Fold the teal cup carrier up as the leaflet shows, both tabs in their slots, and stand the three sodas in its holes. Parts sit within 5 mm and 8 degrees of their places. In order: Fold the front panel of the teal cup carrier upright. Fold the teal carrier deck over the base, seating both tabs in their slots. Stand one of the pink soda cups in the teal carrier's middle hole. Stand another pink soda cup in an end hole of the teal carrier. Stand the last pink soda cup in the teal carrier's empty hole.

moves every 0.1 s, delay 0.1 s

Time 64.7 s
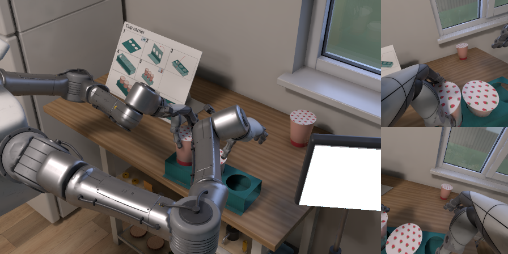C536 R534718535482594530579495561104t508488632i525610636m507615634r489616630e499678417 L497732562530594484442505418082t511494634i525393636m506400636r489403632e400708604

L498517500t499476498e496509498
L498514500t499476498m501509499e497508498
L498512500t499477499e498507498
L498510500t499477499e499505498
L498506500t499477499e499504498
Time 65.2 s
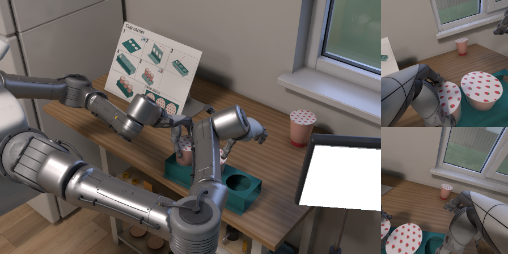C536 R534717535482594530579495562104t508488632i525610636m507615634r489616630e499678417 L497742562530594484442505418082t511494634i525393636m507400636r489403632e398713604

L498503500t499476498e500502498
L498503500t499476498e501501498
Lt499477498e501501499
L499502500t499477499
Lt499477499
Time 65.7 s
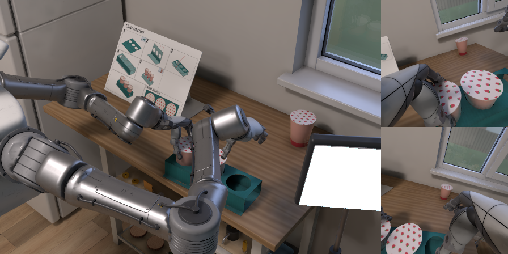C536 R534717535482594530579495561104t508488632i525610636m507615634r489616630e499678417 L497743562531594484442505418082t511494634i525392636m507400636r489403632e397714603

L499503500t499483500i498504501m501507500r500499500
Lt500494500i500501500m500502500r500499500
Lt500500499i500499500m500499500
Lt500501500i500498500
Lm500499500r500499500
Li500498499m500499500r500498500
Lt500501500i500496498m500497500r500496500
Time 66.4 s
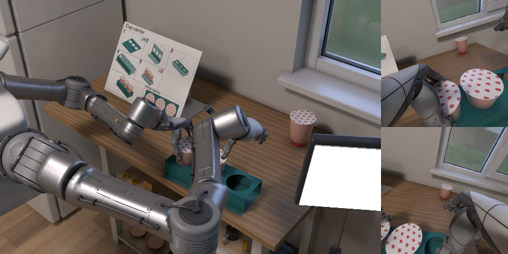C536 R534718535482594530579495561104t508488632i525610636m507615634r489616630e499678417 L497744562531594484442505418087t511497634i526391636m507398636r489401632e397715603

L498499500t499507500i500492496m500493500r500491500
Lt498514499i499488494m500490500r500487500
Lt498516497i499488493m500490498r500488498
Lt499508498
Lt500502499i500497498
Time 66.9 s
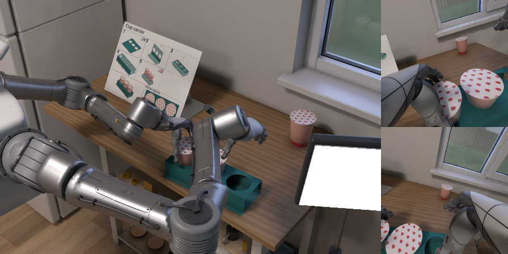C536 R534717535482594530579495562104t508488632i525610636m507615634r489616630e499678417 L497744562530594484442505418104t508513632i525377628m507387635r489386631e397715603

Li500501501
hold
Li500503502
hold
Li500503502
L499498500i500503502
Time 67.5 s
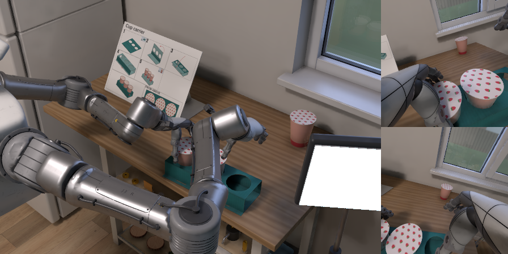C536 R534717535482594530579495561104t508488632i525610636m507615634r489616630e499678417 L497744562530594484442505418104t508513632i525378629m507385634r488385630e397715603

L499491500i500503502
L498482500i500503501
L497471500i500503501e507485502
L494463500i500503501e506482505
L480466501i500502502e499487510
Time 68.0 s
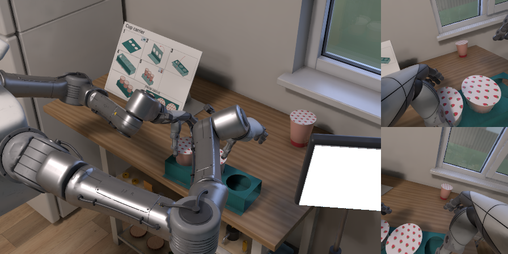C536 R534717535482594530579495562104t508488632i525610636m507615634r489616630e499678417 L496735562531594484442505418104t508513632i525383632m507385634r489385630e399711604

L464472502e490495515
R498498500 L453479503e483502517
L448483504e480505516
L447486503i500501500e479496521
L449487502e481478527
